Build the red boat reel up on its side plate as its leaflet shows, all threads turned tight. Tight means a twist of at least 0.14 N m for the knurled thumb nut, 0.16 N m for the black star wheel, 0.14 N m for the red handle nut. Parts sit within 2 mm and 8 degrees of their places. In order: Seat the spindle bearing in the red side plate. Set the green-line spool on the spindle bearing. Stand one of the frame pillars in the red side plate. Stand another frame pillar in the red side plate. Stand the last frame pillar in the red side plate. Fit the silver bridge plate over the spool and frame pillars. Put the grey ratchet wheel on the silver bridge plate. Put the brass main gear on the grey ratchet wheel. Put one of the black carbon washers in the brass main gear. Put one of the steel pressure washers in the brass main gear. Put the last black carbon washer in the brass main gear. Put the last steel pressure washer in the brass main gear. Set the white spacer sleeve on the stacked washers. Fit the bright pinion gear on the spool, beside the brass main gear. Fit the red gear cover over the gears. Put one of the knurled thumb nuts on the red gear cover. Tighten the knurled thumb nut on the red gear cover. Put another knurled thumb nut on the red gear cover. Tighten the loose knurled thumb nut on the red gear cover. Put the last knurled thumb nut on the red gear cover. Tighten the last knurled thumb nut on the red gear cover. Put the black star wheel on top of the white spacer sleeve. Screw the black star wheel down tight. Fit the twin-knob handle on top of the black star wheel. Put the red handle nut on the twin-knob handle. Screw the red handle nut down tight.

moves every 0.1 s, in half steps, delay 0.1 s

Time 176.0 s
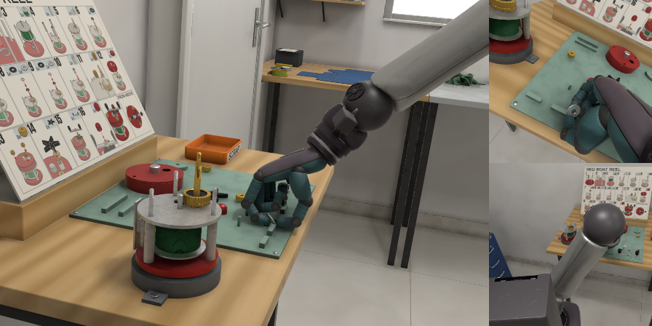C517 R517584446493595469402499521003t518533605i518558607m507544567r490541560l479541554e613477447

Rt499490502i498512500m499500506
Rt499492502i499507500m499500506r500500502l500500502
R501500499t500494501r500500502
Rt499495500m500500502r500500502
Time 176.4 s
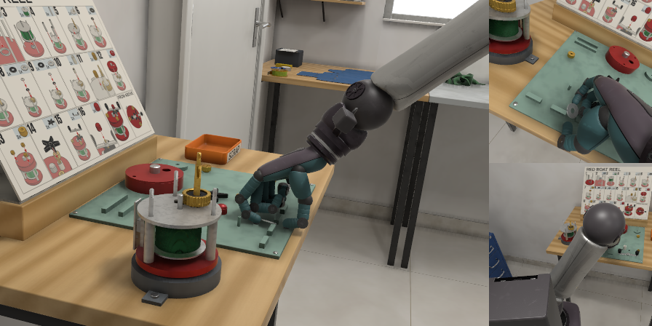C517 R517583447493595469402500521020t517523606i517572608m506544573r490540563l479540557e613477447

R501498499r500500502l500500502
R501486499r500500502
R501474499t499500500i500498499l500499501
R501464499t500504500i500496499m500500497r500500498l500500498
